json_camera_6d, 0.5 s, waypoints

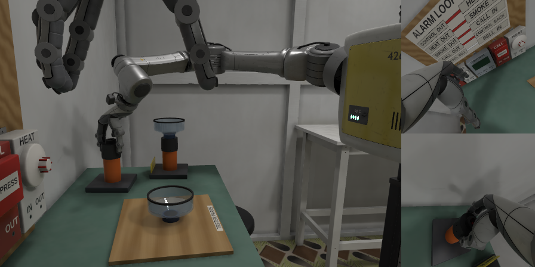R -282 45 903, -1 98 18, -80 -11 59, 52, tips 13 18 134, 26 86 136, 7 86 135, -11 44 67. L -55 -52 254, 0 98 19, 98 -4 21, 104, tips 9 10 133, 25 -112 135, 7 -113 135, -11 -113 131. Base. Camera 347, 1 -98 -19
{"right": {"position": [-0.282, 0.045, 0.903], "rotation": [-0.598, 0.141, -0.789, -0.801, -0.112, 0.588], "gripper": 0.052, "thumb": [0.013, 0.018, 0.134], "index": [0.026, 0.086, 0.136], "middle": [0.007, 0.086, 0.135], "ring": [-0.011, 0.044, 0.067]}, "left": {"position": [-0.055, -0.052, 0.254], "rotation": [-0.217, -0.189, 0.958, 0.976, -0.039, 0.213], "gripper": 0.104, "thumb": [0.009, 0.010, 0.133], "index": [0.025, -0.112, 0.135], "middle": [0.007, -0.113, 0.135], "ring": [-0.011, -0.113, 0.131]}, "base": [0.000, 0.000, 0.000]}

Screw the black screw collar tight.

{"right": {"position": [-0.282, 0.045, 0.902], "rotation": [-0.987, 0.024, -0.159, -0.161, -0.193, 0.968], "gripper": 0.052, "thumb": [0.013, 0.018, 0.134], "index": [0.027, 0.086, 0.136], "middle": [0.007, 0.086, 0.135], "ring": [-0.011, 0.044, 0.068]}, "left": {"position": [-0.055, -0.052, 0.254], "rotation": [-0.217, -0.190, 0.958, 0.976, -0.038, 0.213], "gripper": 0.104, "thumb": [0.009, 0.010, 0.133], "index": [0.025, -0.112, 0.135], "middle": [0.007, -0.113, 0.135], "ring": [-0.011, -0.113, 0.131]}, "base": [0.000, 0.000, 0.000]}
